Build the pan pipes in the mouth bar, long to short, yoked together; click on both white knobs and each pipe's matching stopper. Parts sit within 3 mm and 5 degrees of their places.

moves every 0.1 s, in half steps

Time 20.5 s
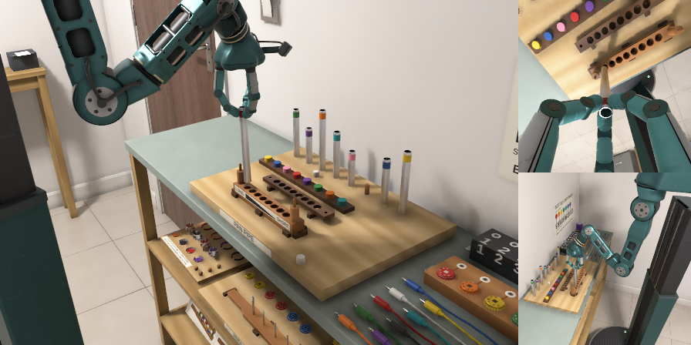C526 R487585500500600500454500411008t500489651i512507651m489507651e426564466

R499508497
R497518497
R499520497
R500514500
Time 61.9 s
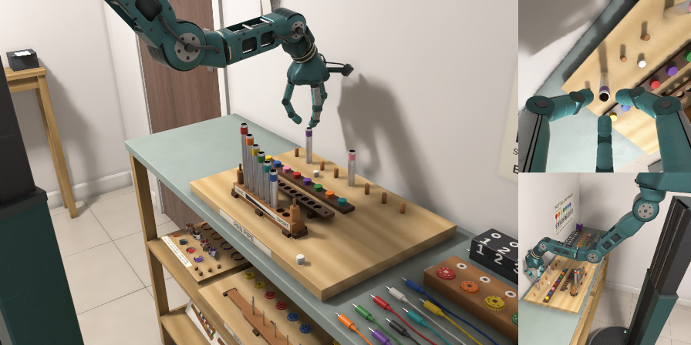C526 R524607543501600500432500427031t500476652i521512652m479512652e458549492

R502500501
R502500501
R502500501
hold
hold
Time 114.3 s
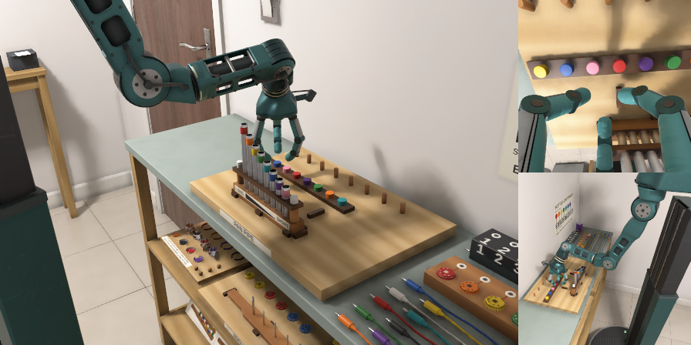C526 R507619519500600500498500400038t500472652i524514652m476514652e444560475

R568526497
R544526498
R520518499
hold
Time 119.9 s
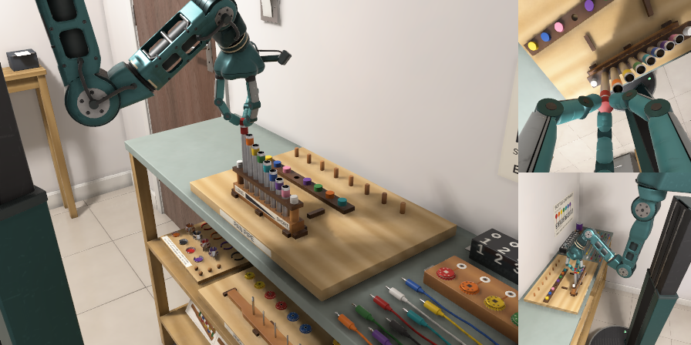C526 R487590500502600500455501411011t500487650i513508651m488507651e424564466

R498522499
R499506497
R499490497
R502490501
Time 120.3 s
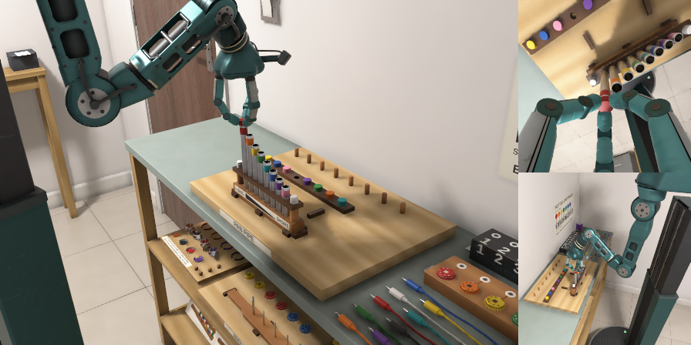C526 R486589500501600500455500411011t500487650i513507651m488507651e424564466

hold
R498496499
hold
hold
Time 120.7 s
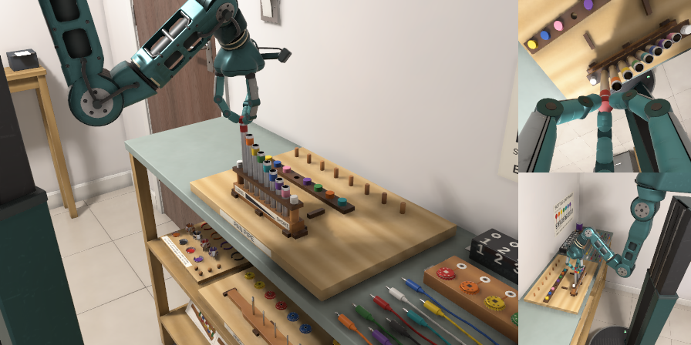C526 R486588500500600500455500411011t500487650i513507651m488507651e425564466

hold
R502506501t500525484i468482474m531482474
R500510500t500509496i488493494m512493494
Rt500499500i500500501m500500501
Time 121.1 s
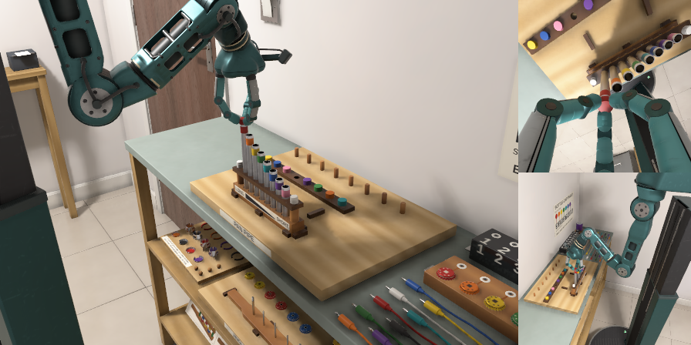C526 R487589500500600500455500411012t500486651i513508651m488507651e424564466

Rt500499500i501500500m499500500
R500502500t500499499i501501499m499501499
Rt500499499i501501499m499501499
Rt500494500i504503500m494503500
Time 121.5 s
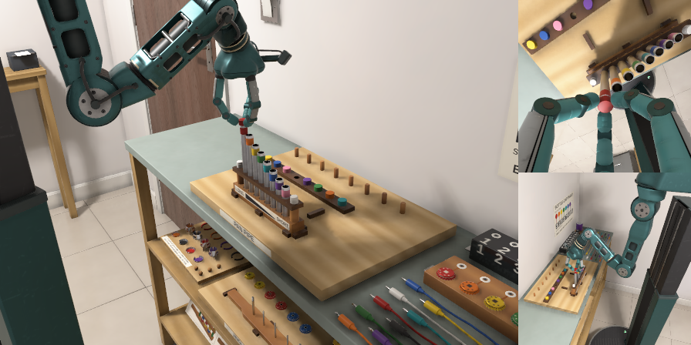C526 R486590500500600500455500411017t500484651i516509651m486508651e424564466

R500498500t500488501i509505501m489506501
R500480500500502500500m491505501
R505462498t500494501
R522464494500508500500
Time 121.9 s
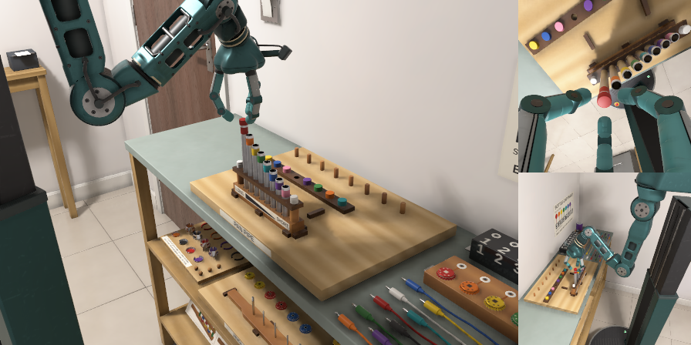C526 R487586500501600500454500411038t500473652i524514652m476514652e426564466

R542478487500514500500
R563498482500520500500
R578518477500524500500
R583542481500526500500
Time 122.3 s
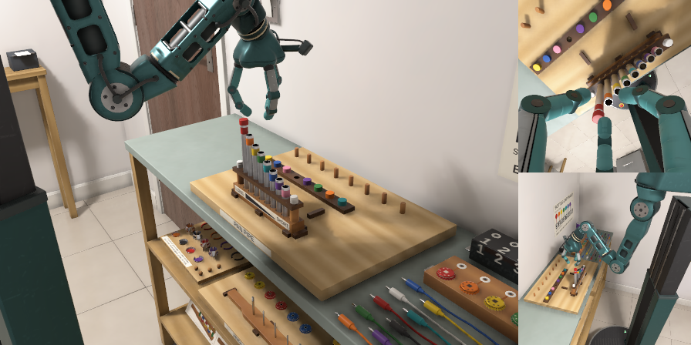C526 R499585497500600500443500418039t500472652i524514652m476514652e435563468

R582562488500526500500
R578576492501524498500
R575582495501524498500
R572584497499522497500
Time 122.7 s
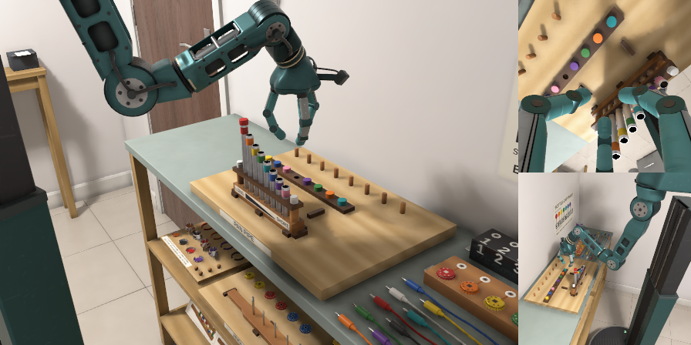C526 R515599494499600500429499430039t500472652i524514652m476514652e441561469

R571584496499522497500
R564584497501518498500
R555580498501514498500
R537568500
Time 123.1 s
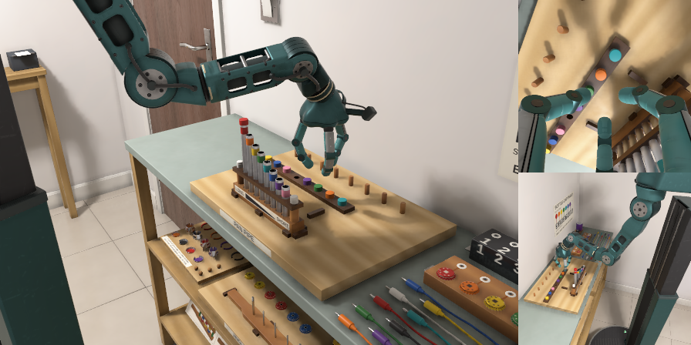C526 R528616494499600500420499439039t500472652i524514652m476514652e450558470

R520552499
R506530500
R502510501
hold
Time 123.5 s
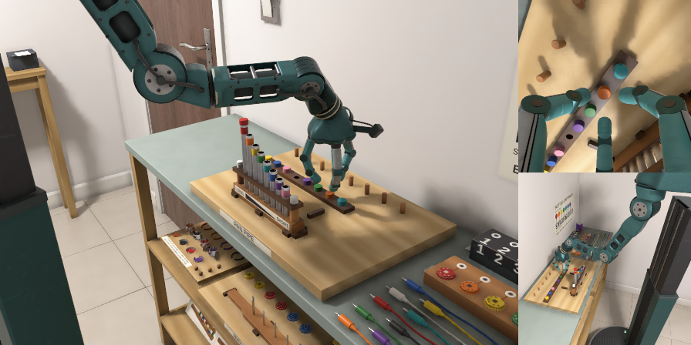C526 R531623493499600500420499440039t500472652i524514652m476514652e453557470

hold
R500518500t500504500i496498500m504498500
R502534501
R502536501t500504500i496498500m504498500
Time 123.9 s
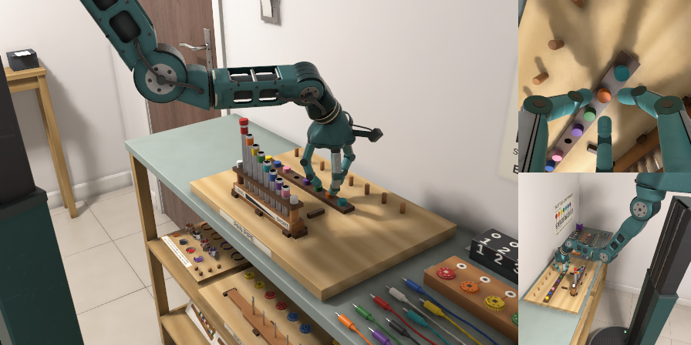C526 R531627493500600500420500440034t500475652i522513652m478513653e454556471

R500528500t500504500i496498500m504497500
R497518501t500504500i496498500m504497500
Rt500504500i496498500m504497500
Rt500504500i496498500m504497500
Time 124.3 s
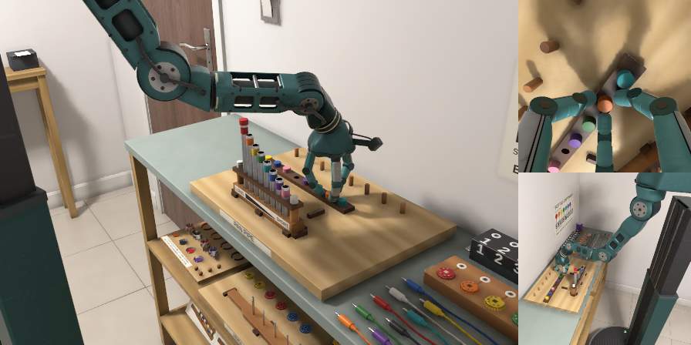C526 R531631494500600500420500440025t500479652i519511652m482510653e455556471

Rt500504500i496498500m505497500
Rt500504500i496498500m505497500
Rt500504500i496497500m505497500
Rt500499500i499500500m505497499
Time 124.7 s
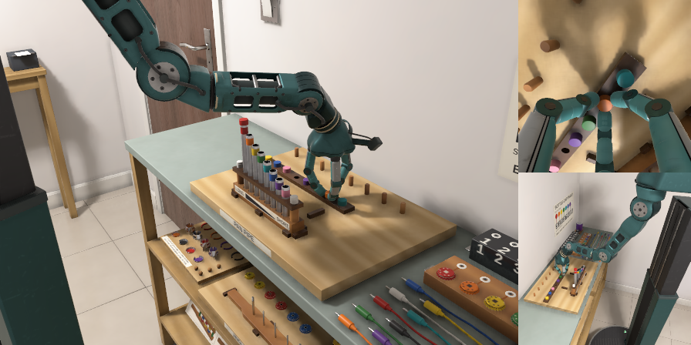C526 R531630494500600500420500440016t500484652i515509653m486508653e455556471

R501498498t500512494i483490490m518490489
R503474499498496499500t500525484i468482474m532481473
R500444500500492500500t500535475i459476459m540477459
R491424501500488500500t500533476i460477461m539477461
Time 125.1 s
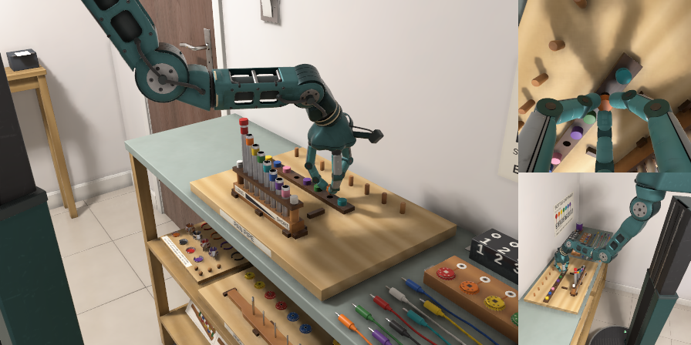C526 R531625494500600500422500438012t500486651i513508652m489507652e453556470

R476420501500482500500t500532477
R454424501500472500500m538478462
R436432503500466500500
R428438503499462502500
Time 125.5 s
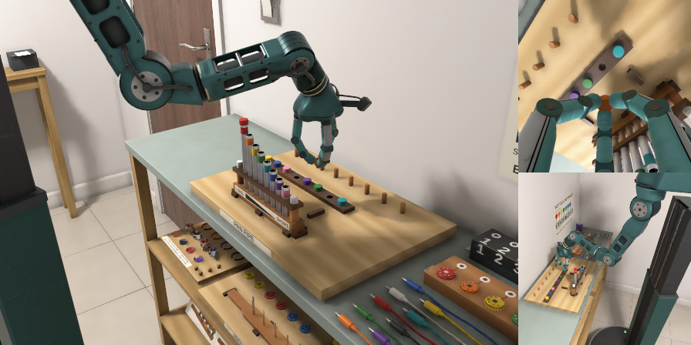C526 R523609494501600500434501425011t500486651i513508652m489507651e446559469

R425440505499462502500
R423438504501468503500
R421436505501476503500
R419434504499486502500
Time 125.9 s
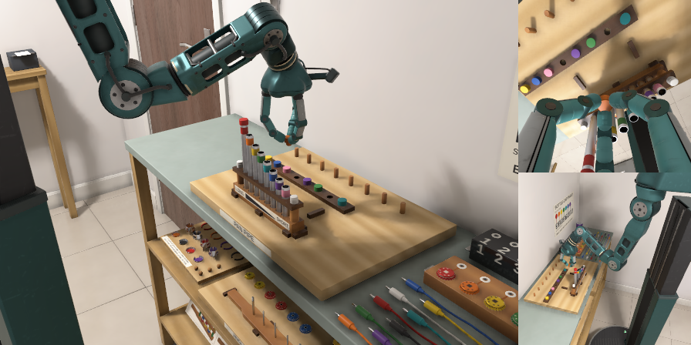C526 R507596495501600500452501412011t500486651i513508652m489507651e437562467

R419436504
R427448505
R440466504
R462494502
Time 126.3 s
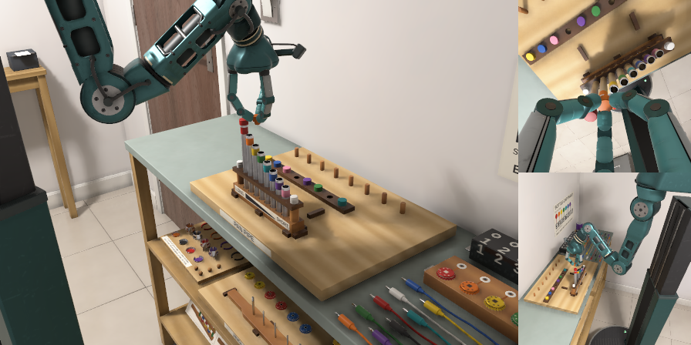C526 R492586496502600500454500411011t500486651i513508652m489507651e430564466

R480514501
R491516501
R497508501
hold
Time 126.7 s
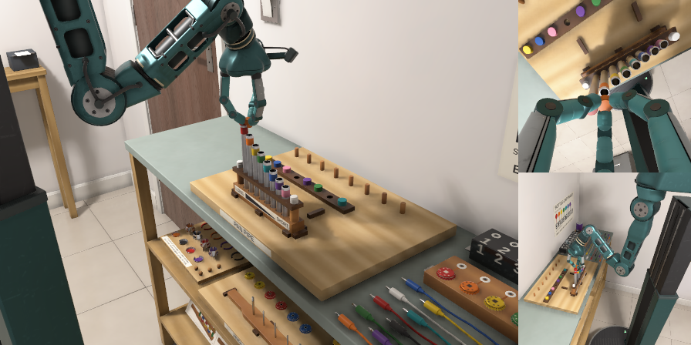C526 R490588496501600500454500411011t500486651i513508652m489506651e426564466

hold
hold
R500510500
R497520501
R497522501
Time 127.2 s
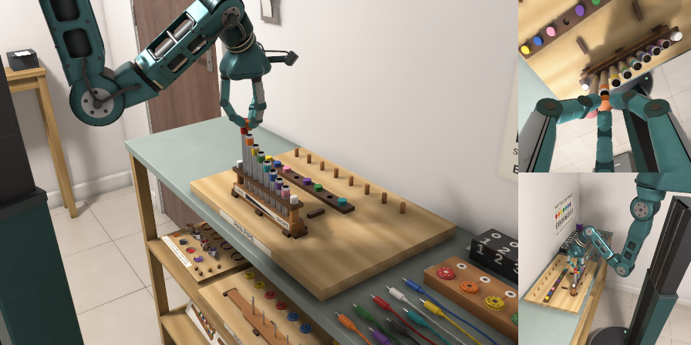C526 R489590496500600500454500411011t500486651i513508652m489507651e425564465

R497518501
R500516500i460476461
R500516500
hold
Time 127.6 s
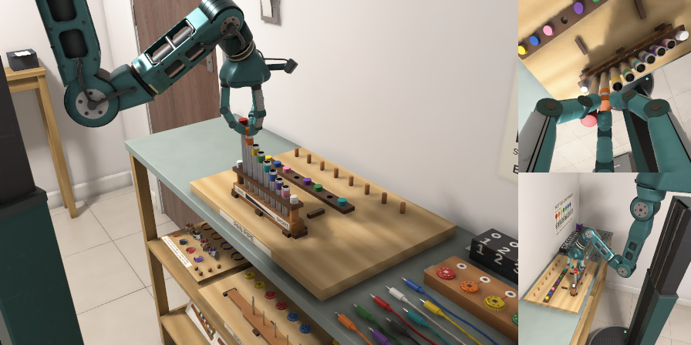C526 R489593496501600500454500411011t500486651i513508652m489507651e423564465

hold
Ri461476460m538479463
hold
R500502500
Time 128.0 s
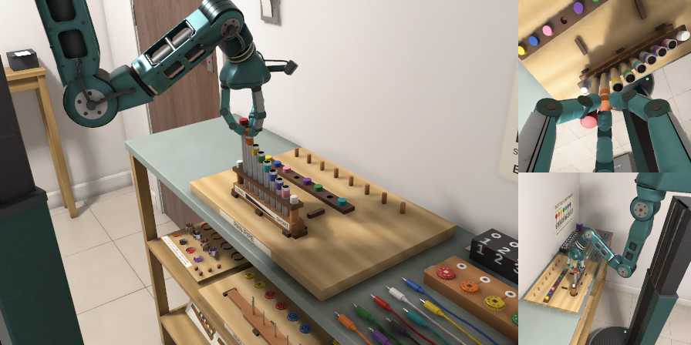C526 R489594496501600500454500411011t500486651i513508651m489507651e423564465

R500508500
R498514499t501531478i461476461m539479463
R498522499
R498526499
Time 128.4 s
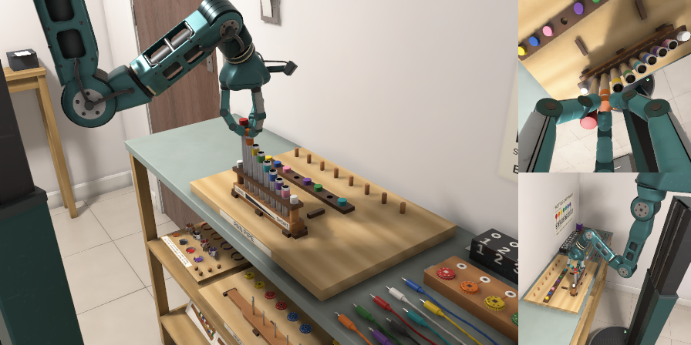C526 R489594496502600500454501411011t500486650i513507651m489506651e423564465

R498526499i461477463m539478462
R498522499
R500506500
R500492500
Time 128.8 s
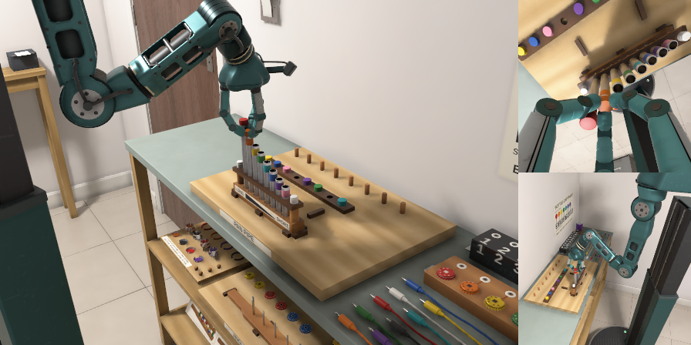C526 R489594496501600500454501411011t500486650i513508651m489506651e423564465

R502490501
hold
hold
hold
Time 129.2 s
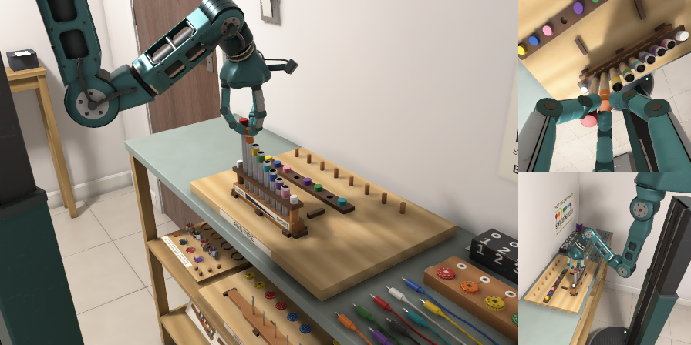C526 R489593496500600500454500411011t500486650i513508651m489506651e423564465

hold
hold
R502506501t500525484i468481474m532482473
R500508500t500509495i488493493m512493493
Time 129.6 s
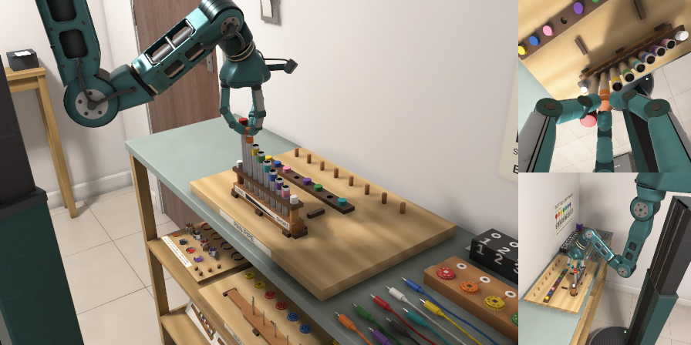C526 R489593496501600500454500411011t500486650i513508651m489506651e423564465

R498506499t500499500i500500501m500500501
Rt500499500i501500500m499500500
R500502500t500499500i501501500m499501500
Rt500499499i501501499m499501499
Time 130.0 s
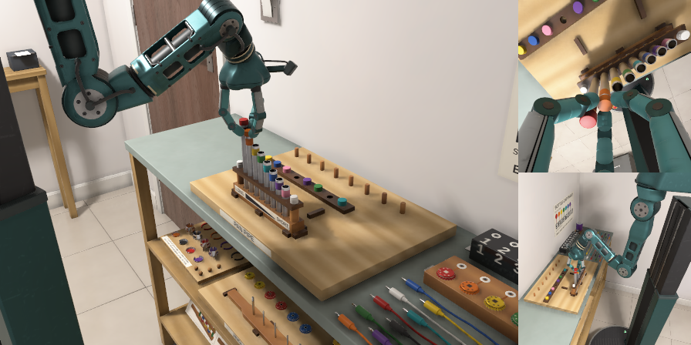C526 R489594496501600500454500411016t500483651i515509652m487508652e423564465

Rt500494500i505503500m494503500
R500496500t500488501i509505500m488507500
R499472502m490506500
R500450506500496500500t500494501m494504500
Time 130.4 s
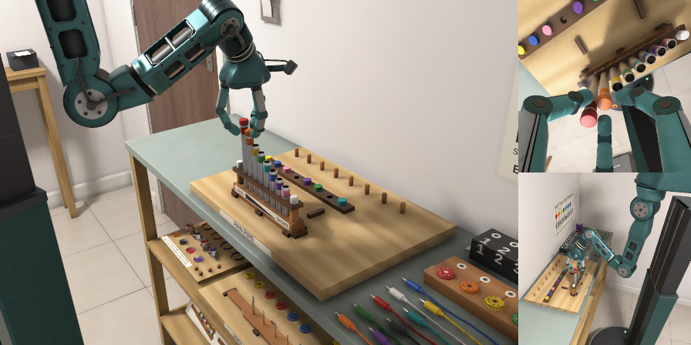C526 R489592496501600500454500411035t500473652i522513652m478513652e424564465

R501450524500492500500
R503464546500486500500m500500501
R506482576499480502500
R508498598499474502500
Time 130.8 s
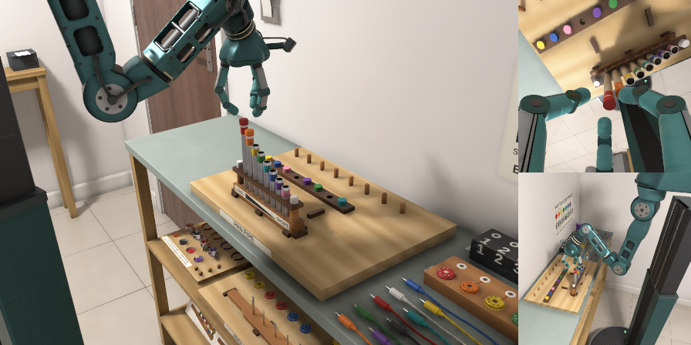C526 R490584505501600499463500407039t500472652i524514652m476514653e432563469

R510516610502472501500
R513534608502472501500
R515558597502472501500
R518576585503474499500
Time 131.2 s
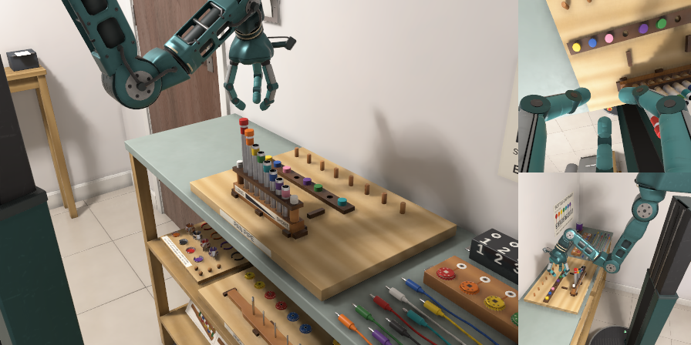C526 R492591527500600499482499402039t500472652i524514652m476514653e439561477

R521592571503478499500
R523598561503482499500
R522600552503486499500
R520596542503492499500
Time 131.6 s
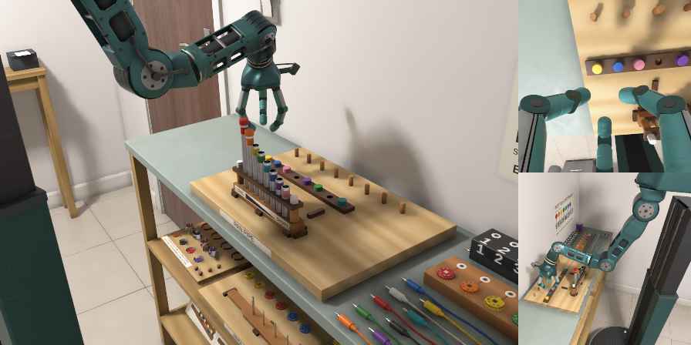C526 R497610540499600499496499400039t500472652i524514652m476514653e444558483

R513582527503496499500
R506562511
R503534503
R500512500
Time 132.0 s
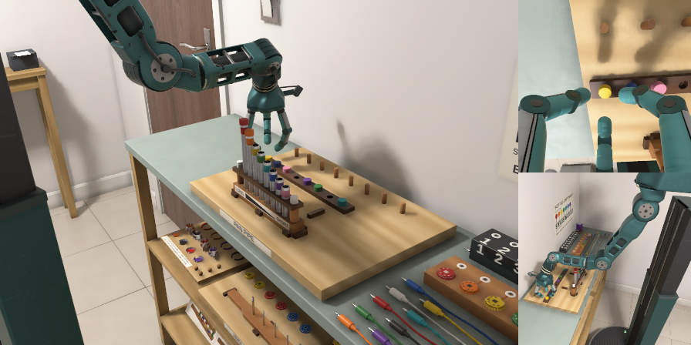C526 R498623544500600500498500400039t500472652i524514652m476514653e447556486

R501502498501500498500
hold
R500504500t500502500i498499500m503498499
R500518500t500504500i497498500m505497499
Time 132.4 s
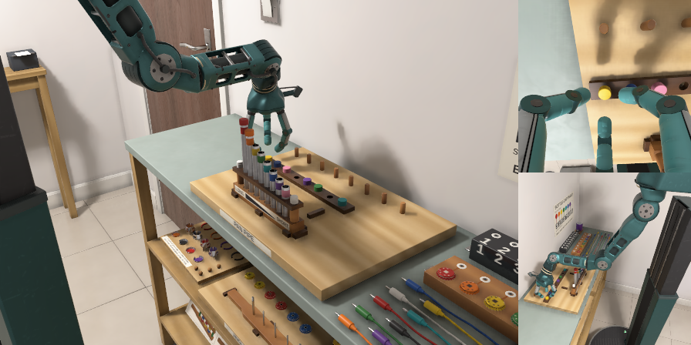C526 R499624544500600500498500400039t500472652i524514652m477514653e447556486

R500532500m505497500
R501534498t500504500i497498500m504498500
R501530498t500504500i497498500m504498500
R500518500t500504500i497498500m504498500
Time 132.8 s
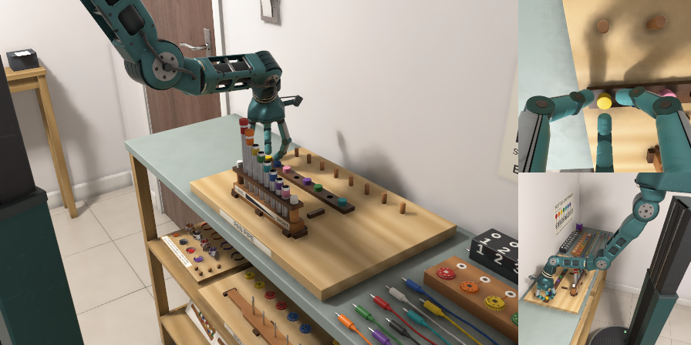C526 R499630544500600500498500400028t500477652i521512652m482510652e448556487

R500506500t500504500i496498500m504498500
Rt500504500m504498500
Rt500504500i496498500m504498500
Rt500504500i496498500m504498500
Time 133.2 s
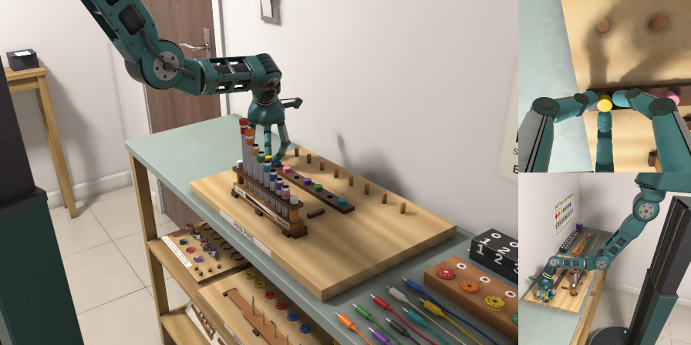C526 R498631544500600500498500400019t500482652i517510652m486508653e448556487

Rt500504500m499500500
Rt500505500i496498500m499500500
R500496500t500513494i484491491m517490490
R501474496500502500500t500525484i469482476m533481475
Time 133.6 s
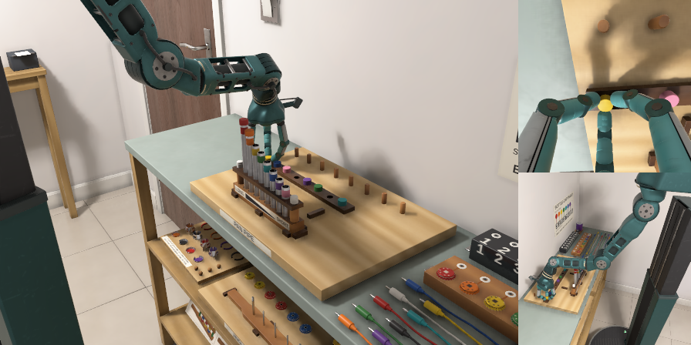C526 R498630544500600500498500400014t500485653i514508653m487508652e448556487

R503446486500504500500t500529479i464479468m537479467
R506426464500510500500t500523485i470483476m531482476
R509418439500516500500t500525483i467481472m534481471
R510420420499520502500t500528481i464479467m537479467
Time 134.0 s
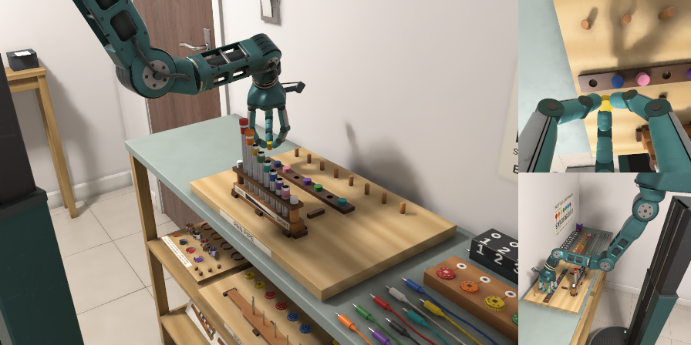C526 R500617537501600501491501400012t500487651i514508652m488507652e443559481

R511424412499522502500t500531477i461477462m539478461
R515426409497524501500
R515426409497524501500m539478462
R513428408497524501500
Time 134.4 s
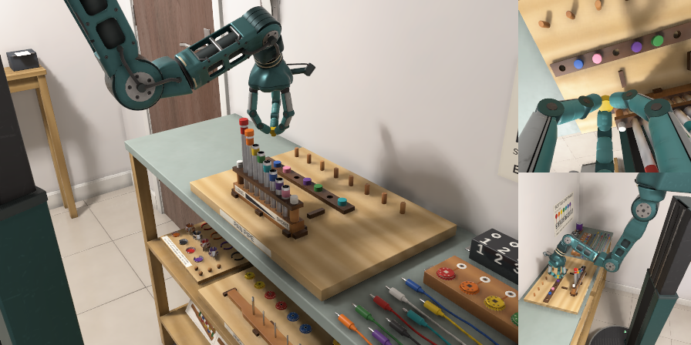C526 R502601518501600501475501403011t500487651i514508651m489507651e440561474

R507430406499522502500
R496436408499522502500
R481448413497522501500
R462472429497518501500
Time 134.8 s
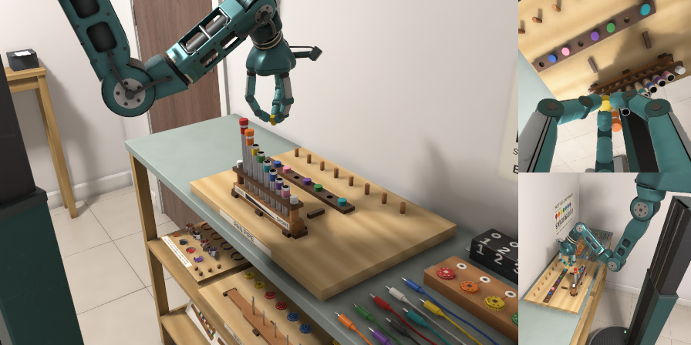C526 R501588500501600501460501408011t500487651i514508651m489507651e438562469

R450496448497514501500
R455520467
R471532482t500528480i463478465m538479465
R488526493500500500500t500523485i468481473m532482474
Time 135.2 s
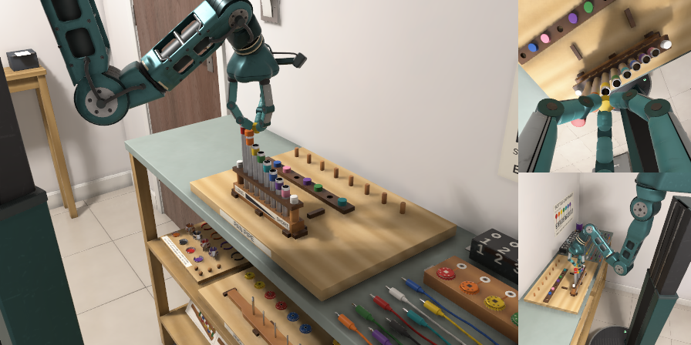C526 R493590492500600500454500411011t500487651i514508651m489507651e428564465

Rt500521487i470483476m530484477
Rm530484477
Rm530484477
Rm530484477
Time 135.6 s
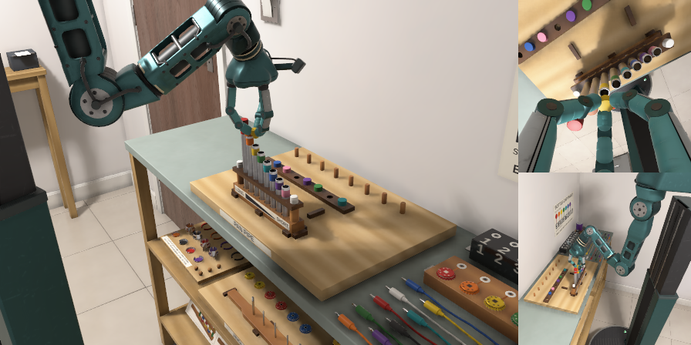C526 R493592491500600500454500411012t500487651i514508652m488507652e426564465

Rm530484477
Rm530484477
Rm530484477
R500502500m530484477
R500510500i470482476m530484477
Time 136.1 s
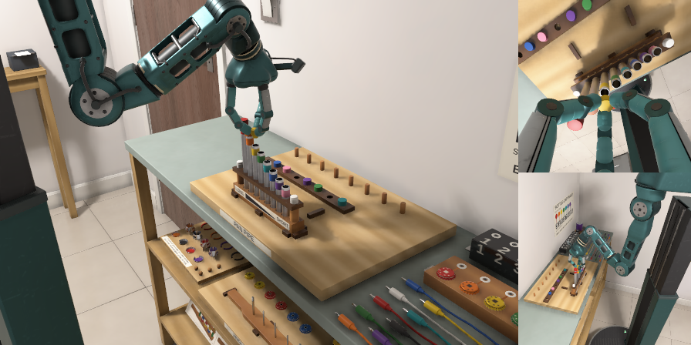C526 R492592491500600500454500411012t500487651i514508652m488507652e426564465

R497520501m530484477
R497522501m531484477
R497518501m531484477
R500516500m531484477
